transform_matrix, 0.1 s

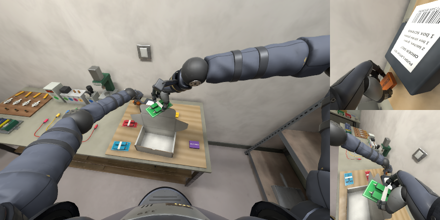R 458 26 342, -7 15 -99, 78 62 4, 27, tips 15 17 124, 15 73 125, 6 45 63, -10 42 56, -22 42 50. L 760 220 66, 20 36 -91, -88 48 0, 21, tips 15 -21 124, 15 -70 125, 6 -43 67, -9 -40 59, -21 -40 54. Base. Head 0 49. Camera 128 0 684, 66 0 -75, 0 -100 0
right matrix: -0.618 0.783 -0.074 0.458 0.769 0.621 0.151 0.026 0.164 0.036 -0.986 0.342; gripper: 0.027; thumb: 0.015 0.017 0.124; index: 0.015 0.073 0.125; middle: 0.006 0.045 0.063; ring: -0.010 0.042 0.056; little: -0.022 0.042 0.050
left matrix: -0.436 -0.878 0.200 0.760 -0.801 0.479 0.358 0.220 -0.410 -0.004 -0.912 0.066; gripper: 0.021; thumb: 0.015 -0.021 0.124; index: 0.015 -0.070 0.125; middle: 0.006 -0.043 0.067; ring: -0.009 -0.040 0.059; little: -0.021 -0.040 0.054
base: 0.000 0.000 0.000
head: -0.001 0.851

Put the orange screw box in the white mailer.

right matrix: -0.505 0.862 -0.053 0.418 0.848 0.506 0.160 0.041 0.164 0.036 -0.986 0.312; gripper: 0.012; thumb: 0.016 0.034 0.121; index: 0.017 0.057 0.122; middle: 0.006 0.044 0.063; ring: -0.011 0.042 0.056; little: -0.022 0.042 0.051
left matrix: -0.437 -0.878 0.197 0.758 -0.802 0.479 0.357 0.217 -0.408 -0.002 -0.913 0.085; gripper: 0.006; thumb: 0.016 -0.037 0.121; index: 0.017 -0.055 0.121; middle: 0.006 -0.043 0.064; ring: -0.009 -0.041 0.057; little: -0.021 -0.040 0.052
head: 0.002 0.850
